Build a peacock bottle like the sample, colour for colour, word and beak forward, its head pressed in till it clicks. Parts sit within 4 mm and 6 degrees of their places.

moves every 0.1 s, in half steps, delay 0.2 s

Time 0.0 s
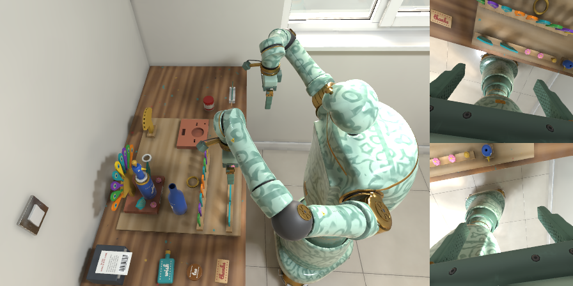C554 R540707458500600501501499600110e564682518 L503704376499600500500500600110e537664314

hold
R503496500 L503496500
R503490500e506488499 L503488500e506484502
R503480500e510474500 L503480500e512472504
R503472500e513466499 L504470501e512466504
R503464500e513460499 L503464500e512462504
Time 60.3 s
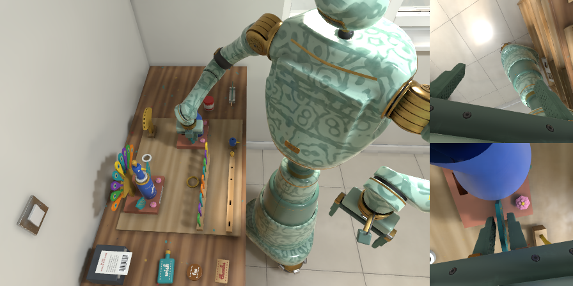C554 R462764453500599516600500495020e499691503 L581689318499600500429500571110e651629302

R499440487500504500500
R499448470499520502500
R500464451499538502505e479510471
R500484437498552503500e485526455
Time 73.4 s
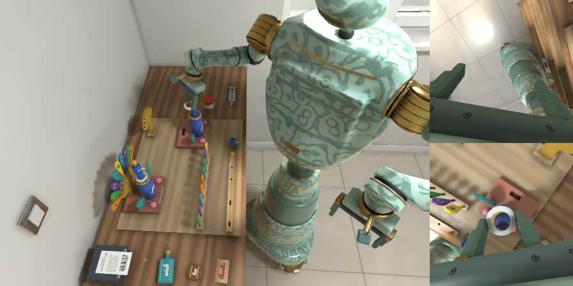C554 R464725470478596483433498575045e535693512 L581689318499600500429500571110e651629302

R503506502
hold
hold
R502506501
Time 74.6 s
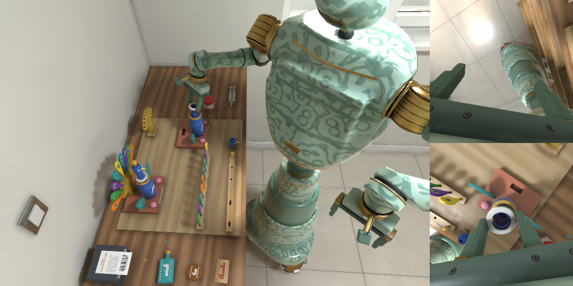C554 R465729470480597483433499574045e539695511 L581689318499600500429500571110e651629302

R500486500
hold
hold
hold
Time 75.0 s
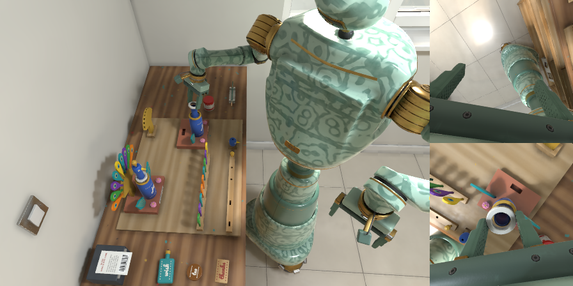C554 R465727470480597483433499574045e537693512 L581689318499600500429500571110e651629302

hold
R499504502501502498500
R498508499502502497500
R498510499
R498510499
hold
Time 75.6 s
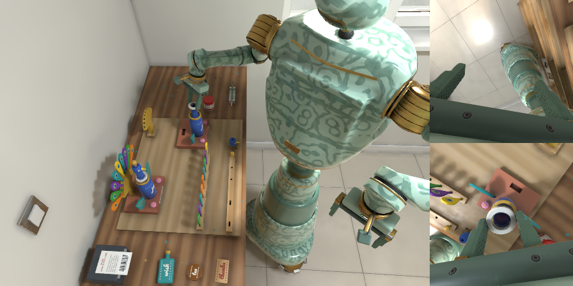C554 R465729470481597485433499574045e536693512 L581689318499600500429500571110e651629302

R500502500
hold
hold
hold
hold
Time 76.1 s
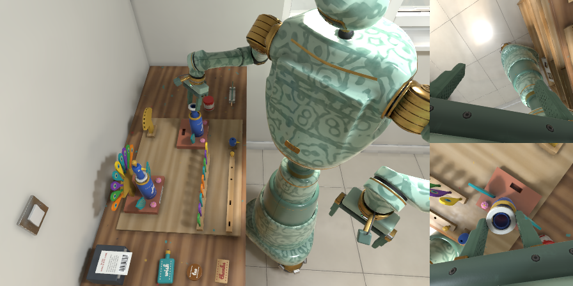C554 R465730470481597485433499574045e537694512 L581689318499600500429500571110e651629302

R500488500e497500500
R500480500
R501486498
R501494498
hold
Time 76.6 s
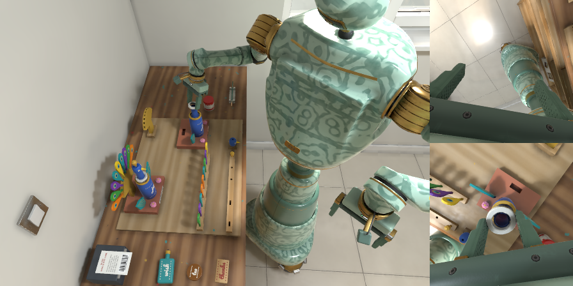C554 R465727470481597485433499575045e536693513 L581689318499600500429500571110e651629302

hold
R500504500497498500500
R500510500496498502500
R501512498
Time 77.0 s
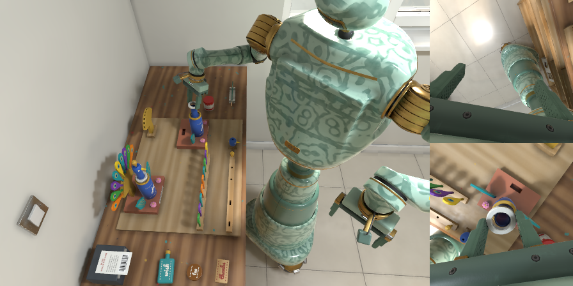C554 R465728470481597483433500574045e536693512 L581689318499600500429500571110e651629302

R501510498
R500506500
R500506500
hold
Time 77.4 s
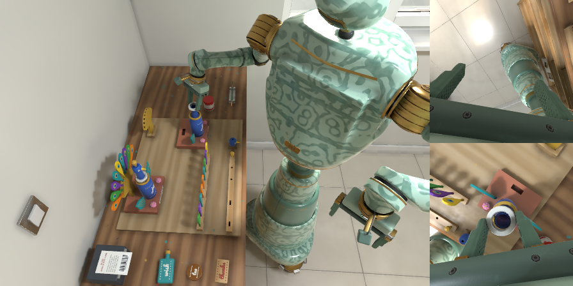C554 R465729470480597483433499574044e538695511 L581689318499600500429500571110e651629302

hold
R500498500
R500490500
hold
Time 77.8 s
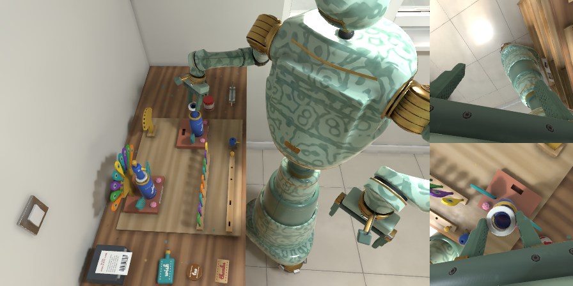C554 R465729470480597483433499574044e538695511 L581689318499600500429500571110e651629302

hold
hold
R500498503494502505500
R498498506486502510500
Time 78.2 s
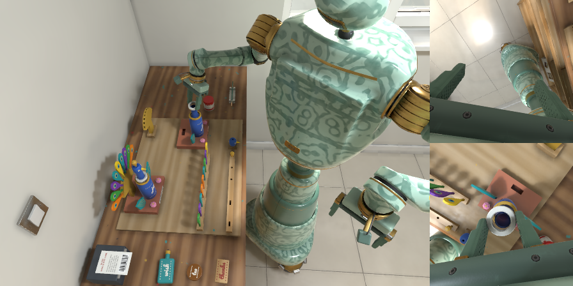C554 R465728470481597483433500574044e537694512 L581689318499600500429500571110e651629302

R499498504490500508500
hold
hold
hold
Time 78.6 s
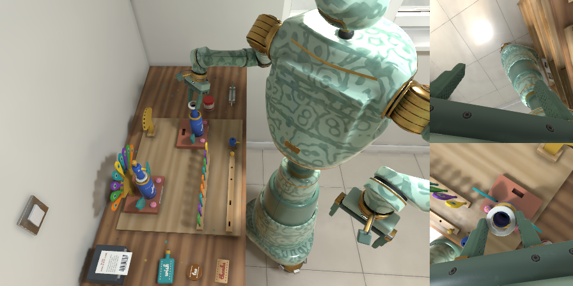C554 R465727470476594477433501574044e542696509 L581689318499600500429500571110e651629302

hold
R500504500497500500500
R500508500496500499500
R500512500496500499500
